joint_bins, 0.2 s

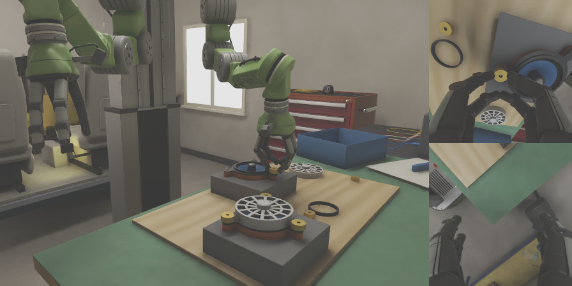R joints 52 -24 93 48 128 148 109, 357 -502 236, 15 2 -99, 78 -61 11, 126, tips 18 -74 147, 18 74 147, -18 74 147, -18 -74 147. L joints -31 3 61 32 39 -129 89, 485 -14 100, -3 16 -99, -98 -21 0, 18, tips 19 17 147, 18 -17 147, -18 -6 142, -18 6 143. Torso joints 773. Base. Camera 907 -727 351, -65 72 -23, 74 67 1

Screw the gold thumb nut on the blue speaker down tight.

128 128 128 128 128 128 128 255 128 128 128 128 128 128 128 128 128 128 128 128 126 121 119 152 118 135 38 7 128 128 128 128 128 128 128 128 128 128 128 128 128 128 128 128
